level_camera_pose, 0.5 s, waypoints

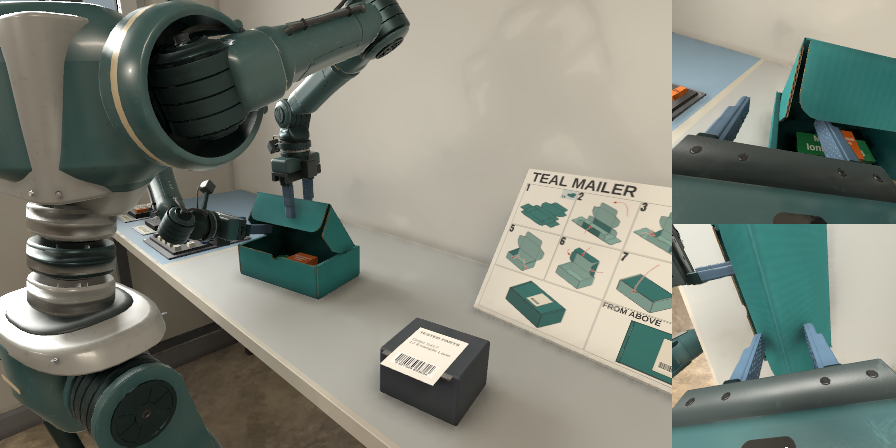R -86 251 948, 2 100 4, 59 -5 81, 51. L -205 307 1014, 60 23 76, 78 3 -62, 85. Base. Camera 422, -1 29 96, 100 2 0
R479563487502600504559495581051 L449577504560523576578503438085 B500500500

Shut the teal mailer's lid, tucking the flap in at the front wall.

R479563487503600504559495581050 L445576502560524576578503438090
